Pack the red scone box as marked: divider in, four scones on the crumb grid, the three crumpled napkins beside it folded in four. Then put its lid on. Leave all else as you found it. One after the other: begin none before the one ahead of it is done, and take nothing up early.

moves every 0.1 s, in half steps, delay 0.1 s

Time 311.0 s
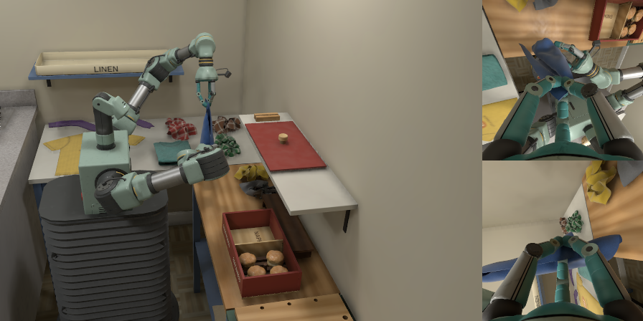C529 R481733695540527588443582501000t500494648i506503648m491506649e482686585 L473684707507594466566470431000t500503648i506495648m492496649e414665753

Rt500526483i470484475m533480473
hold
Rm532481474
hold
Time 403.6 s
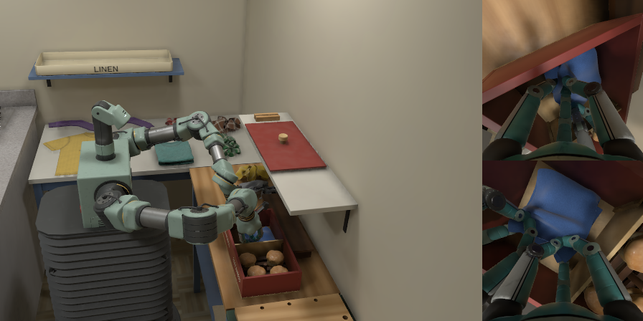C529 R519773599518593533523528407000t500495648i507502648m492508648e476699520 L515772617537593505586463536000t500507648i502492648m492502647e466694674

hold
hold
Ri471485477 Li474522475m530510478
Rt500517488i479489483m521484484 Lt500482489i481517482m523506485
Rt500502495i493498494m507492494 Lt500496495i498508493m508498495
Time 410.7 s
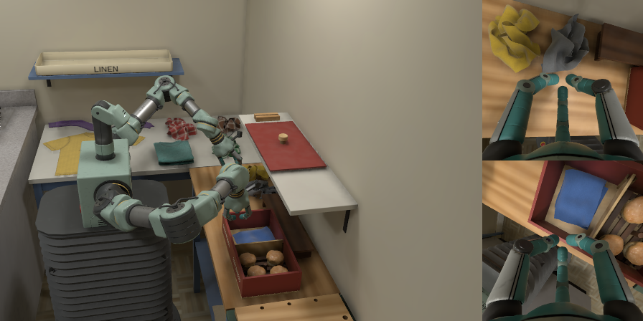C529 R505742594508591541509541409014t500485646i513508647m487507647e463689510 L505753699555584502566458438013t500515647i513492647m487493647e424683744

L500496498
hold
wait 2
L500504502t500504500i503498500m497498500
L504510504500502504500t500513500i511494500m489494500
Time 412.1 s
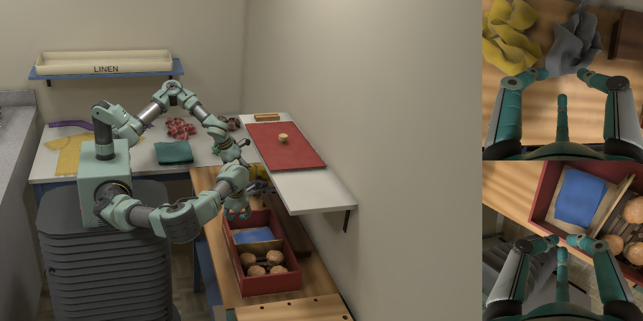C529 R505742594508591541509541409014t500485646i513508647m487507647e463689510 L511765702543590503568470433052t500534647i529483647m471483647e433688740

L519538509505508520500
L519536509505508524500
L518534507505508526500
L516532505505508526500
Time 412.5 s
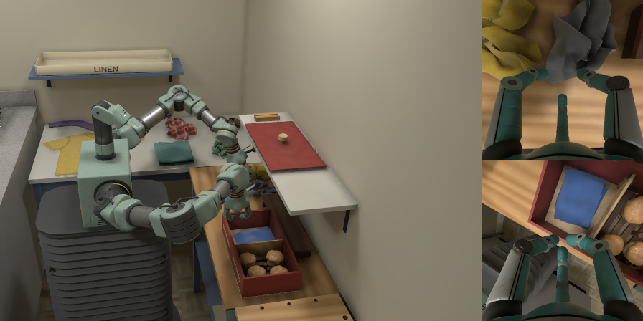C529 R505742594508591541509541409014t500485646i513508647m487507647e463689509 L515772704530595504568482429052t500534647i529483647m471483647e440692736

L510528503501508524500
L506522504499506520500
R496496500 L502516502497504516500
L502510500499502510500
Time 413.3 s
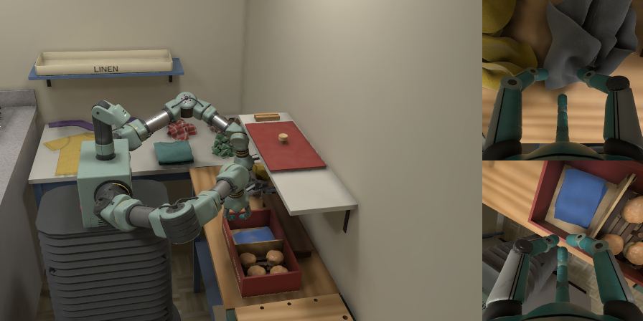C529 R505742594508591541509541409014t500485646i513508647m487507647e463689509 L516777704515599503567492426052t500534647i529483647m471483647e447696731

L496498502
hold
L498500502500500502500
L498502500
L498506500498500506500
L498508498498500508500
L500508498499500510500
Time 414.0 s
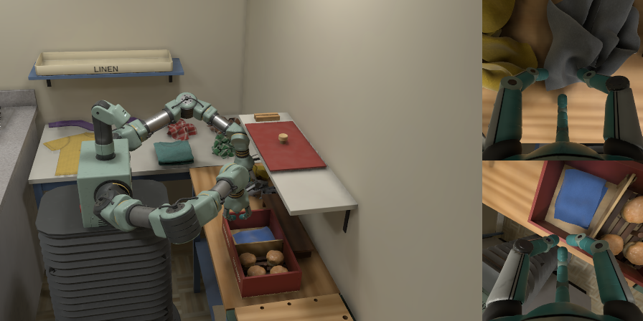C529 R505742594508591541509541409014t500485646i513508647m487507647e463689509 L516778704514599503567493426052t500534647i529483647m471483647e447696730

L500510498499502510500
L500510500499500510500
L498510500496500508500
L498506500498500506500
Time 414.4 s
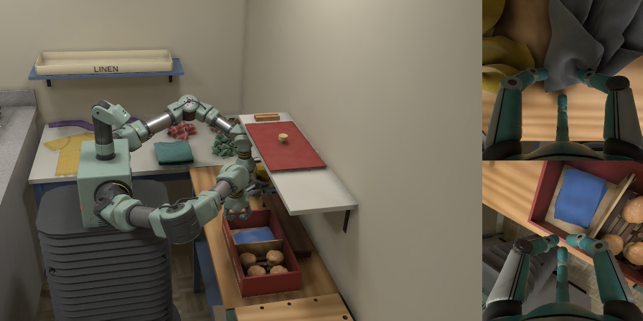C529 R505742594508591541509541409014t500485646i513508647m487507647e463689509 L517780704507600502567497426052t500534647i529483647m471483647e450698728

L498504500498500504500
hold
hold
hold
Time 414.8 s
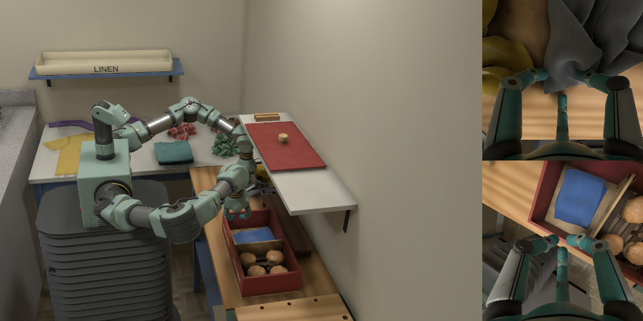C529 R505742594508591541509541409014t500485646i513508647m487507647e463689509 L517781704504600501567498426052t500534647i529483647m471483647e451700727

Lt500498500i498502500m502501500
Lt500495500i495503500m505503500
hold
Lt500495500i495503500m505503500
Lt500495500i495503500m505503500
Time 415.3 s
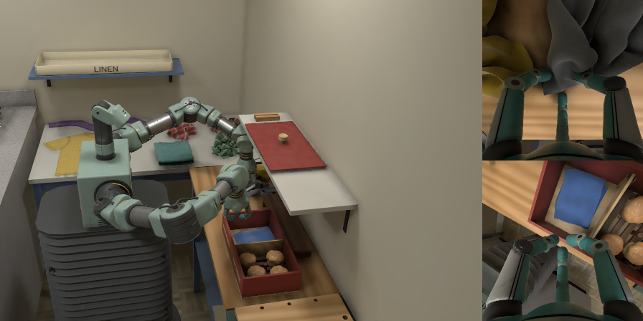C529 R505742594508591541509541409014t500485646i513508647m487507647e463689509 L517781704504600501567498426042t500530646i525486647m475485647e451700727

Lt500495500i495503500m505503500
Lt500495500i494503500m505503500
Lt500495500i494503499m505503499
Lt500495500i494503499m505503499
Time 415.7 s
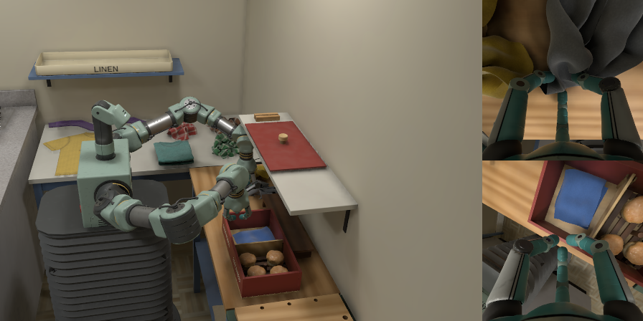C529 R505742594508591541509541409014t500485646i513508647m487507647e463689509 L517781704504600501567498426030t500524647i519489647m480488647e451700727

Lt500495500i495503500m505503500
Lt500495500i496503500
Lt500495500i496503500m504502500
Lt500495500i495503500m504503500
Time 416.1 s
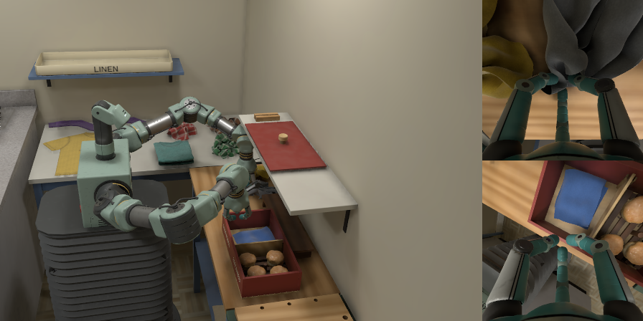C529 R505742594508591541509541409014t500485646i513508647m487507647e463689509 L517781704504600501567498426018t500518647i514492647m485491647e451700727

Lt500495500i495503500m505503500
Lt500495500i495503500
Lt500495500i494503500m505503500
Lt500494499i494503499m505503499
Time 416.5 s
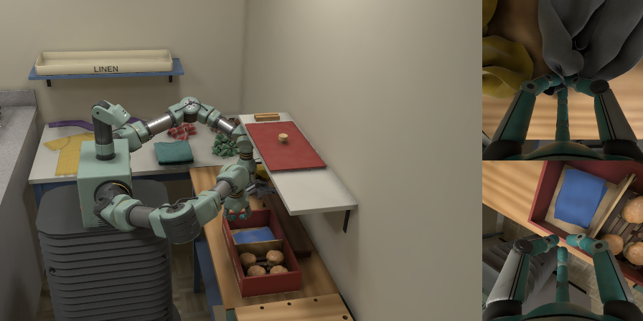C529 R505742594508591541509541409014t500485646i513508647m487507647e463689509 L517781704504600501567498426007t500512647i509495648m489494647e451700727

Lt500494499i493504499m506503499
Lt500493499i496502498m507504499
Lt500498499i497502498
Lt500496498i494504497m505503497
Lt500489494i485510491m514508491
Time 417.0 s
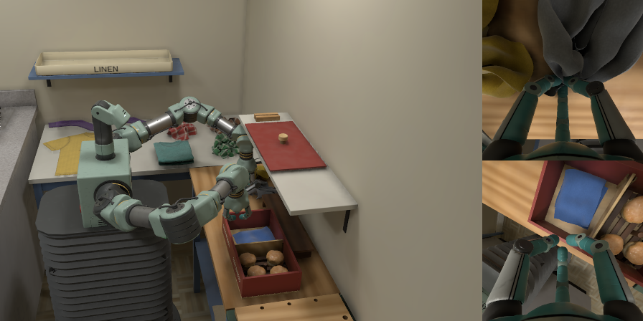C529 R505742594508591541509541409014t500485646i513508647m487507647e463689509 L517781704504600501567498426004t500510648i508495649m491495649e451700727

Lt500483491i477514485m521512485
Lt500479488i473516480m525514481
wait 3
L494496498502500496500t500478487i472517478m527515479
L490492497502500492500t500477486i470518476m528516477
L482484495503500484500t500476485m529517476
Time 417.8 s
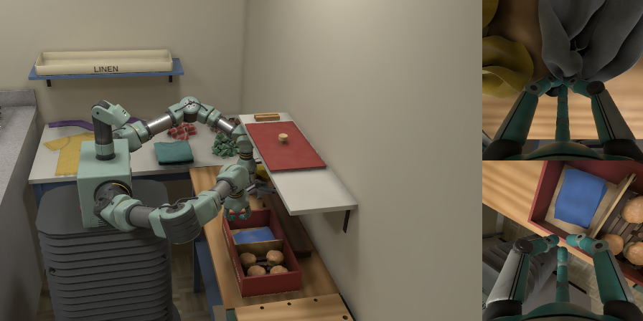C529 R505742594508591541509541409014t500485646i513508647m487507647e463689509 L517781704504600501567498426002t500509647i507495648m492496648e451699727

L478478493503500478500i470518475
L469468490503500474500
L463462486503500474500
L455454479499502478500
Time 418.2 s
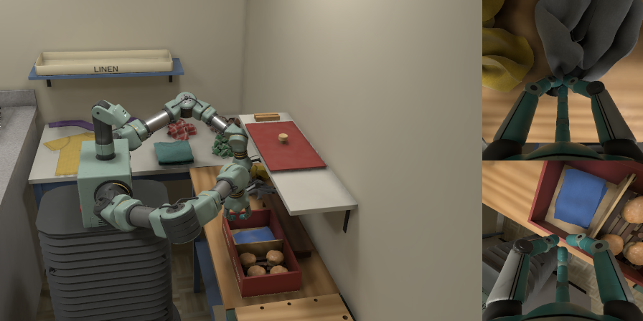C529 R505742594508591541509541409014t500485646i513508647m487507647e463689509 L513777702518598503566490426001t500509647i507495648m492496648e443694734

L448448473497502486500
L444444469494502492500
L442442467496500494500
L444442467494500494500
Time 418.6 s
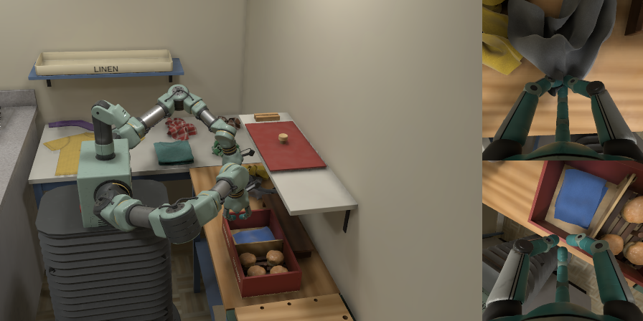C529 R505742594508591541509541409014t500485646i513508647m487507647e463689509 L506770698526597502565484425001t500509647i507495648m492496648e437689738

L448444469
L463460480496500498500
L479478489
hold
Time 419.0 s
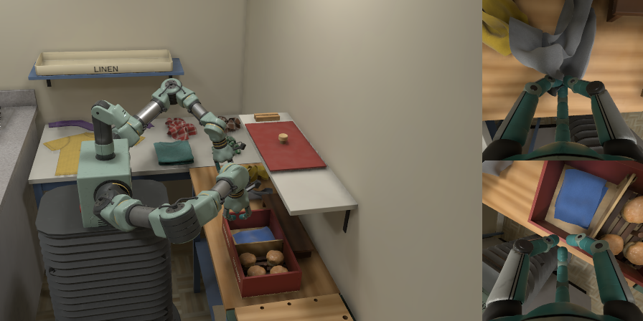C529 R505742594508591541509541409014t500485646i513508647m487507647e463689509 L497761693529596499564480426001t500509647i507495648m492496648e431684740

hold
hold
hold
hold
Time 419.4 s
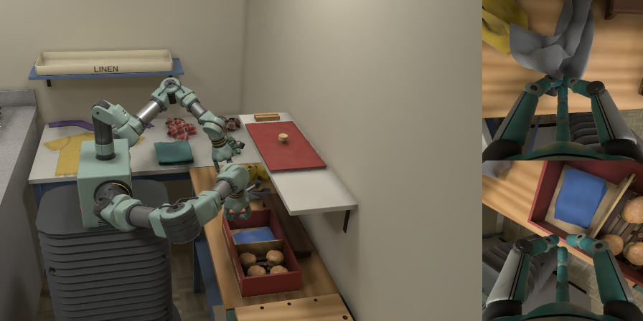C529 R505742594508591541509541409014t500485646i513508647m487507647e463689509 L497760693528596498564480426001t500509647i507495648m492496648e430684740

R494494502504502500500t500492500i507504500m493504500 L492488496
R492492504506502502500t500487500i511506500m489507500 L485476491
R488488509510504505500 L475460483498502500500e486476497
R485486511514504507500 L467448480496502502500e480472497
R483484515519504509500 L461438476494502502500e474468499
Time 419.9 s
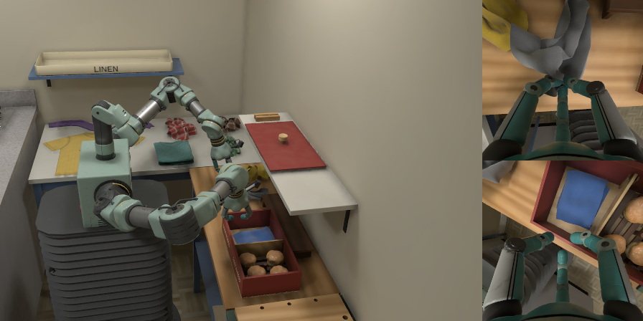C529 R504741595507589545507544411036t500473646i522513647m478513647e463691508 L494756691528596498564479426001t500509647i507495648m492496648e428680740

R481482517521504511500 L456430474492500502500e470468500
R481480521521506511500 L456424472492500502500
R479482521521506511500i501500500 L458420472492500504500
R479484523523506511500 L462418474494502504500
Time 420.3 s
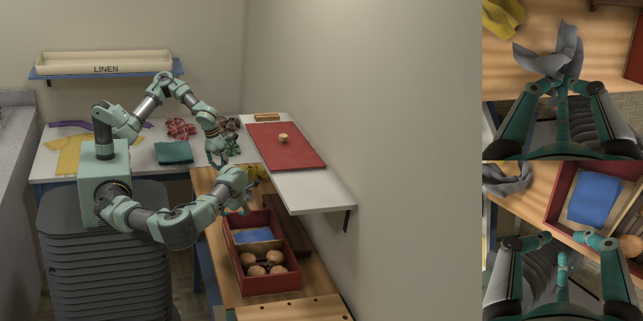C529 R501738598504584555502555416039t500472646i524514647m476514647e462694506 L487745687527596494564477427001t500509647i507495648m492496648e422674740

R479486523523506511500 L467416476494502504500
R481486525523506511500 L471414478492502504500
R481486525523504511500 L475414477492500504500
R482486527521504513500 L479412481492500504500
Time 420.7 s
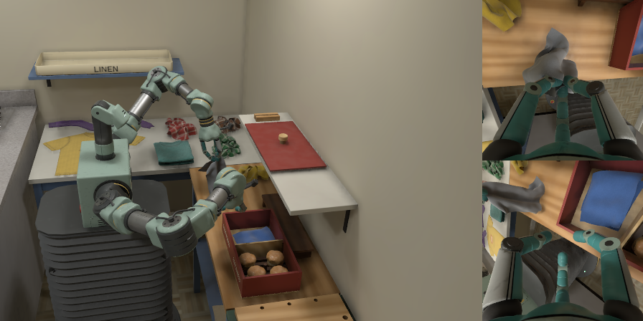C529 R498736602501577564496564423040t500472646i524514647m476514647e461696504 L482732683525596490564476427001t500509647i507495648m492496648e419670739

R482488527521504513500 L483410483494502504500
R482488527521504513500 L487410483494502504500
R482488527521504513500 L487410485494502502500
R480488529521504513500 L489410485494500502500
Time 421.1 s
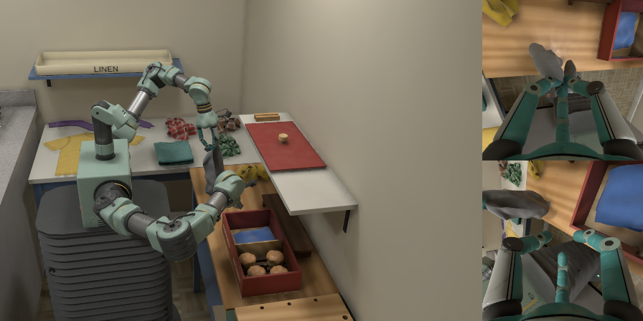C529 R495734608497567574488573433040t500472646i524514647m476514647e462701503 L479715679522597486564475427001t500509647i507495648m492496648e415664735

R480488531521504513500 L489408487494500502500e488464471
R480490533521504513500 L491408486494500504500e492462464
R482490531521504513500 L493408488494502504500
R482492531521504513500 L495416490494502504500
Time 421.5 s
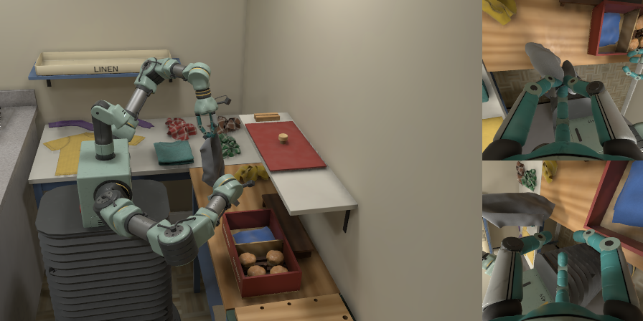C529 R492732613495558581482579442040t500472646i524514647m476514647e462703503 L478702677521596483564474428001t500509647i507495648m492496648e413659732

R486492527519504511500 L496426492
R487494523515504509500 L498442494496500502500
R489496517510502505500 L498456496
R493496510 L498474498
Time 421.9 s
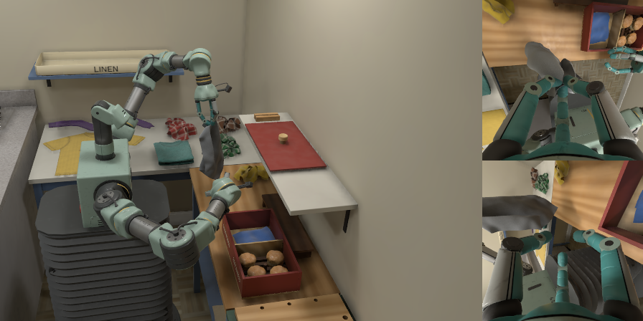C529 R490731617493549587475584451040t500472646i524514647m476514647e463706503 L477689675518596480564473428001t500509647i507495648m492496648e412654726

L498486500
hold
hold
hold
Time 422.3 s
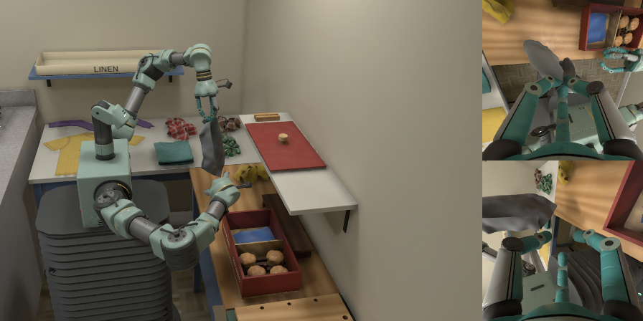C529 R489731619493546588474584453040t500472646i524514647m476514647e464707503 L478686675518596480565473429001t500509647i507495648m492496648e413653725

hold
hold
L496500502
hold
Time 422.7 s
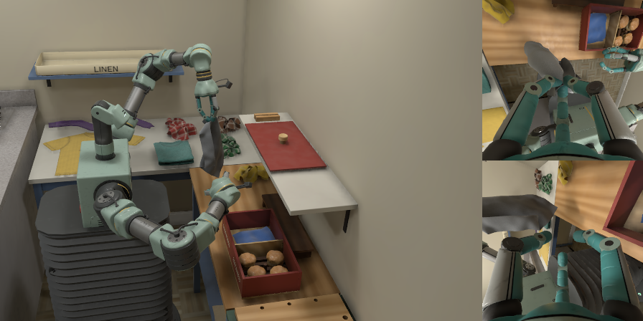C529 R489731619493546588474584453040t500472646i524514647m476514647e464707503 L478686675518596480565473429001t500509647i507495648m492496648e413653725

hold
hold
hold
hold
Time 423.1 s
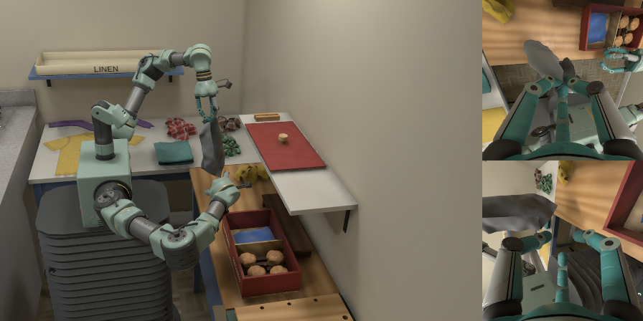C529 R489731619493546588474584453040t500472646i524514647m476514647e464707503 L477686675518596480565473429001t500509647i507495648m492496648e412653725

hold
hold
hold
hold
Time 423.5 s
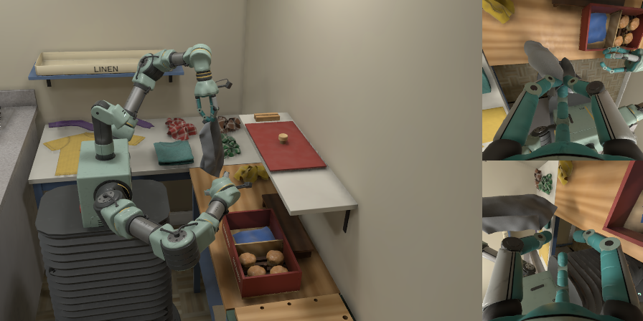C529 R489731619493546588474584453040t500472646i524514647m476514647e464707503 L477686675518596480565473429001t500509647i507495648m492496648e412653725

hold
hold
hold
hold
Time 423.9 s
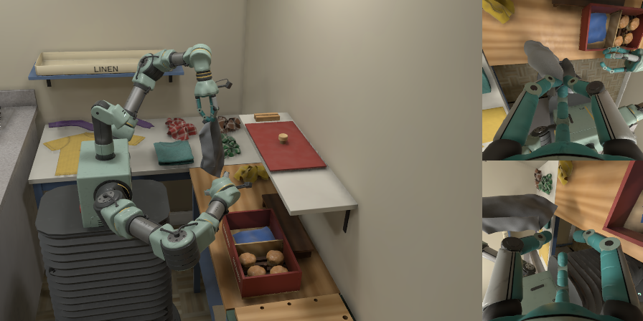C529 R489731619493546588474584453040t500472646i524514647m476514647e464707503 L477686675518596480565473429001t500509647i507495648m492496648e412653725

hold
hold
hold
hold
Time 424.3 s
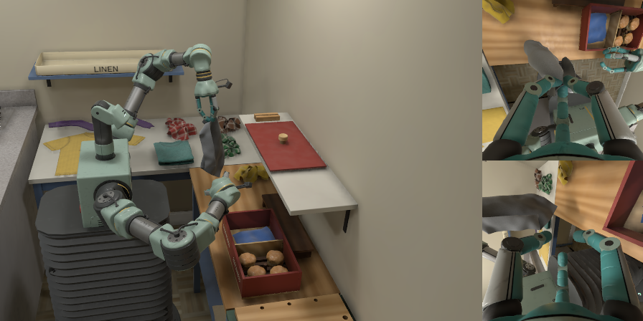C529 R489731619493546588474584453040t500472646i524514647m476514647e464707503 L477686675518596480565473429001t500509647i507495648m492496648e412653725

hold
hold
hold
hold
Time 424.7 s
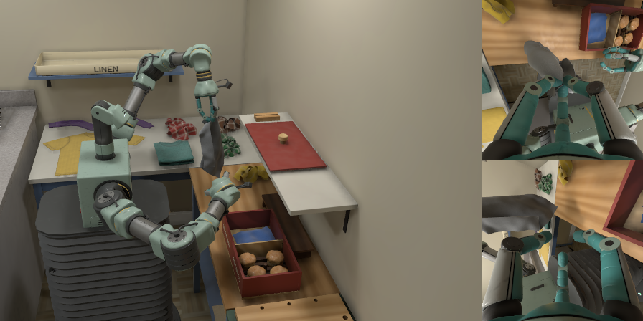C529 R489731619493546588474584453040t500472646i524514647m476514647e464707503 L477686675518596480565473429001t500509647i507495648m492496648e412653725

hold
R496498504 L496498502498496500500
R496496506502500502500 L496498500498490502500
R497496512 L494498500496482504500
R499494514502500504500 L492498500494474504500
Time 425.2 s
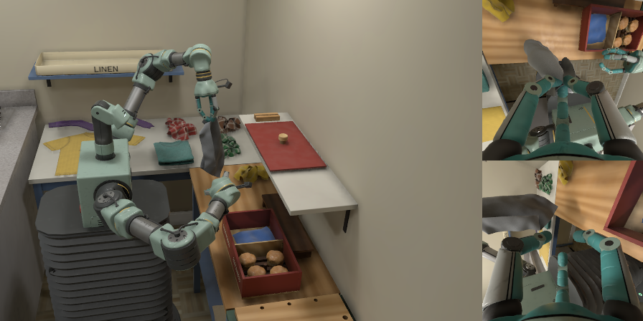C529 R489730620492546589473585454040t500472646i524514647m476514647e464707504 L477686675518596479568473432001t500509647i507495648m492496648e412653725

R499494516502500504500 L492498500494468506500
R499492518504500504500 L490498501492466506500
R497492520504500504500 L490498499492464508500
R497494520504500504500 L490498499492464508500
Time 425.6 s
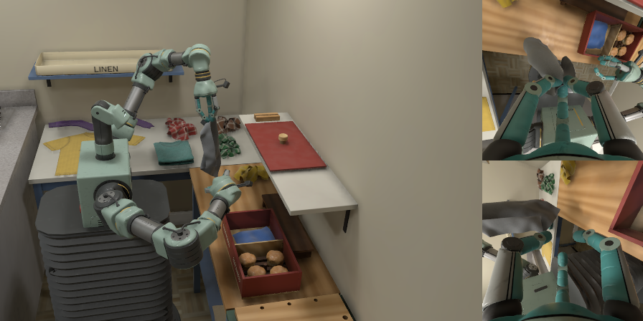C529 R490730622491544589471585456040t500472646i524514647m476514647e466707506 L476686675518596479581473448001t500509647i507495648m492496648e411653726

R497494520504500506500 L490498499492462508500
R499494520504500506500e515496517 L490496499492462506500e492492494
R499492520504498506500 L490496499492462506500
R497492520 L490496499494464506500
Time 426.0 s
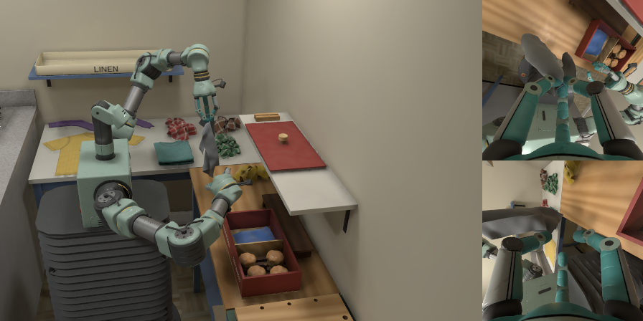C529 R490729626489541590468585458040t500472646i524514647m476514647e468707508 L475686674519596479592475469001t500509647i507495648m492496648e409652725

R497492520504500504500 L490498501492464508500
R499494520504500504500 L492498500492464508500
R499494520504500506500 L492498500492462508500
R499494520 L490498499492462508500
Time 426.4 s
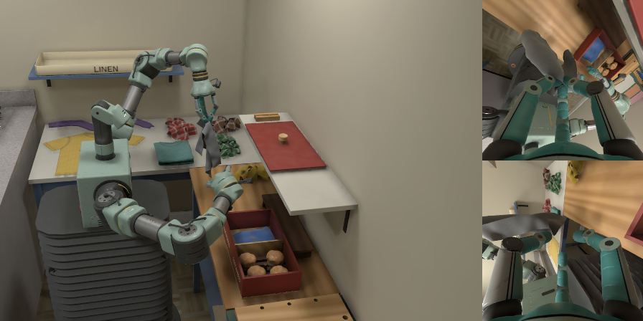C529 R490728629488539591466585459040t500472646i524514647m476514647e471707510 L474686674518596479597480491001t500509647i507495648m492496648e408651725

R497494520504500506500 L490498499492462508500
R497494520 L490498499492464508500
R497494520504500506500 L490498499494464508500
R499492518504500504500 L490498499494464508500
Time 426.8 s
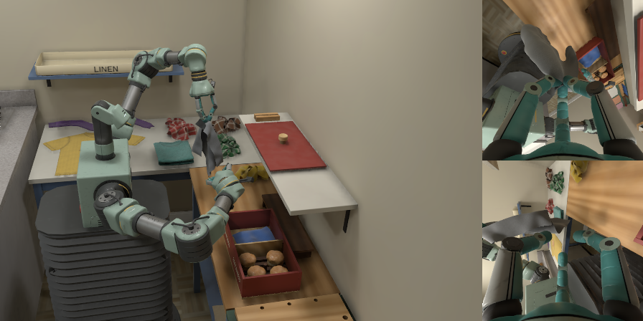C529 R490728632487537592464585461040t500472646i524514647m476514647e472707512 L473686674518596479598484511001t500509647i507495648m492496648e407651725

R499492518504500504500 L490498499494462506500e504506506
R499492518504500504500 L490498499492462506500
R497494520504498506500 L490498499492462506500
R499494520 L492498498492464508500
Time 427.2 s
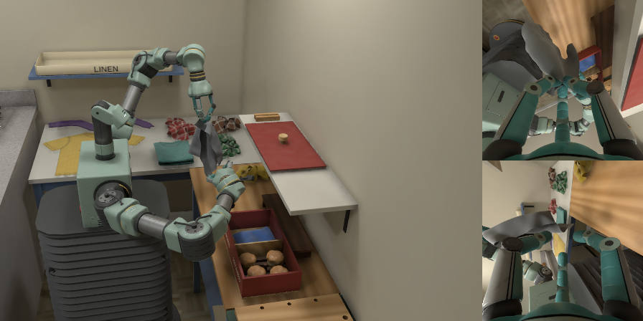C529 R490726635486534593462585463040t500472646i524514647m476514647e474708514 L472686674519596479594489533001t500509647i507495648m492496648e407651726

R499494518504500504500 L492498498492466508500
R497494516504500504500 L492498498494470506500
R497494512 L492498498494476504500
R497496510 L492498500496484502500
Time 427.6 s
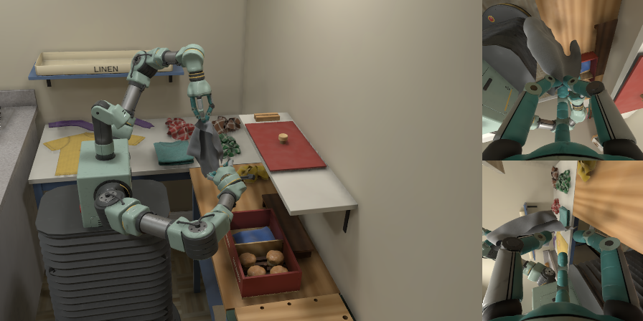C529 R490726639484531594459584465040t500472646i524514647m476514647e476709517 L470686673518596479585495553001t500509647i507495648m492496648e405651726

L496498500498490502500
hold
hold
hold
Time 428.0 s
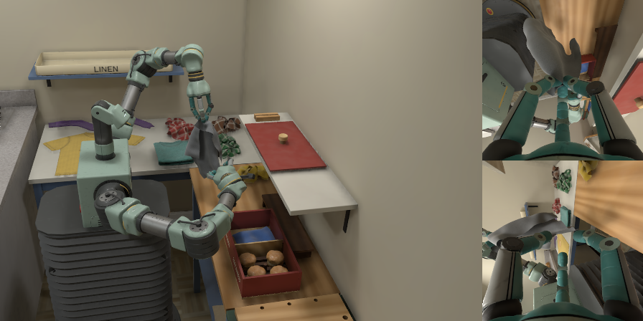C529 R490726640484531594459584465040t500472646i524514647m476514647e477709518 L470686673518596479582496556001t500509647i507495648m492496648e405651726

hold
hold
hold
hold
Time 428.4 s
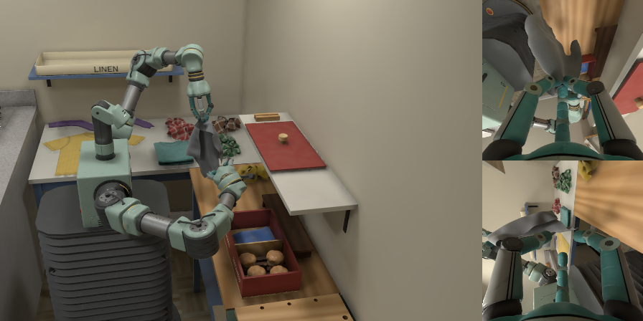C529 R490726640484531594459584465040t500472646i524514647m476514647e477709518 L470686673518596479583496556001t500509647i507495648m492496648e405651726

hold
hold
hold
hold
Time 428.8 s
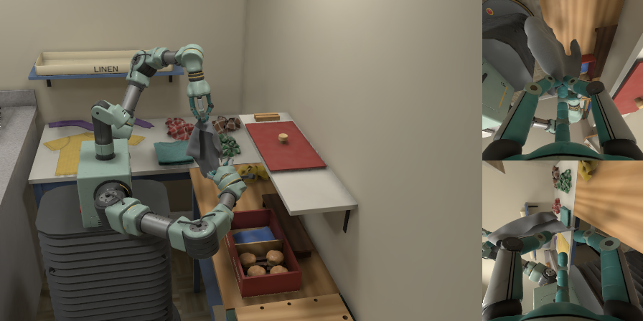C529 R490726639484531594459584465040t500472646i524514647m476514647e477709518 L470686673518596479583496556001t500509647i507495648m492496648e405651726

hold
hold
hold
hold
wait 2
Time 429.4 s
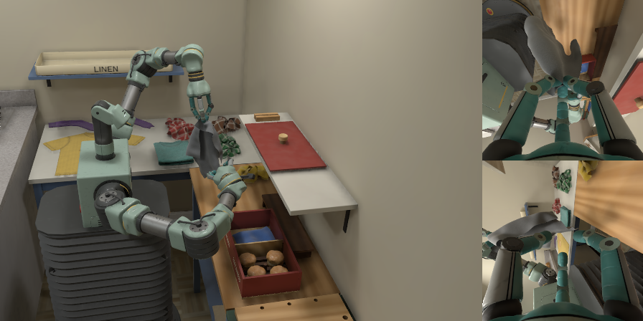C529 R490726639484531594459584465040t500472646i524514647m476514647e477709518 L470686673518596479583496556001t500509647i507495648m492496648e405651726

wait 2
R498496502504502502500t500502500i497499499m503498499
R498494506508502502500t500507497i490495496m510494496
R497494514512504503500t500502499i496498499m503498499
R497494520516506505500t500507497i490494496m509494496
R495496526520508507500t500499501i501500501m499500501
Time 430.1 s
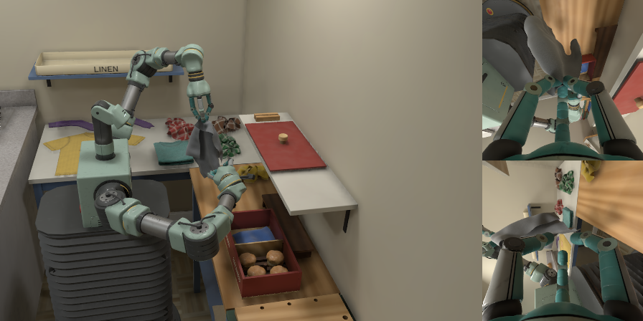C529 R490725641485527595458585469028t500476645i518511645m482511645e477712518 L470686673518596479583496556001t500509647i507495648m492496648e405651726

R496496532522510507500t500504499i495497498m505497498
R494496536524510507500t500496502i507504503m494504503
R494496540524510507500t500497502
R494498542520508505500t500496502
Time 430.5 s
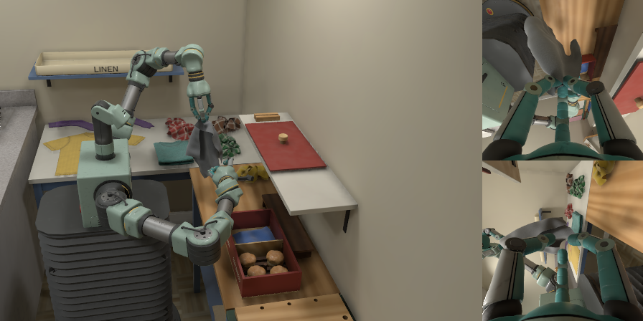C529 R490724647489513599453587483026t500477645i518510645m483510645e480720521 L470686673518596479583496556001t500509647i507495648m492496648e405651726

R495498544516506503500
R492498542510504501500
R492498539
R494500530
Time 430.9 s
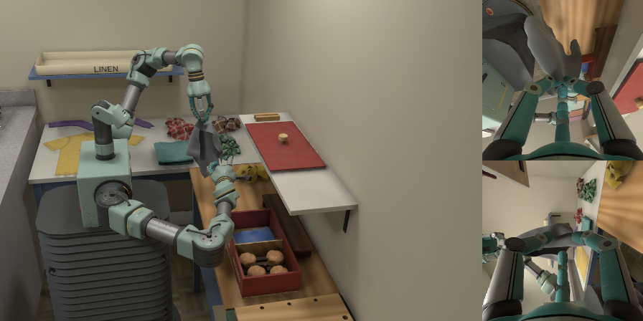C529 R490724654493504600451587493034t500475647i522513646m479513646e483723527 L470686673518596479583496556001t500509647i507495648m492496648e405651726

R495498522
hold
R498498504
hold
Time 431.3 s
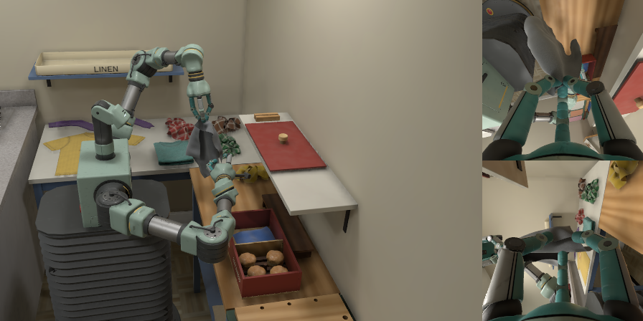C529 R489724658493504600451587493034t500475647i522513646m479513646e484722529 L470686673518596479583496556001t500509647i507495648m492496648e405651726

hold
R500498502
R502498506
R505498512
R503498516
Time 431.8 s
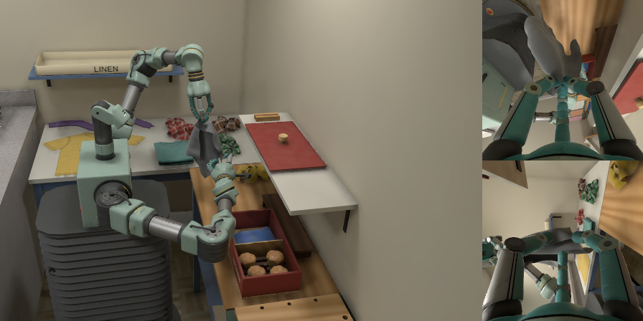C529 R490725658493504600451587493034t500475647i522513646m479513646e485723530 L470686673518596479583496556001t500509647i507495648m492496648e405651726

R501498520
R495498522
R493496524
R493496524
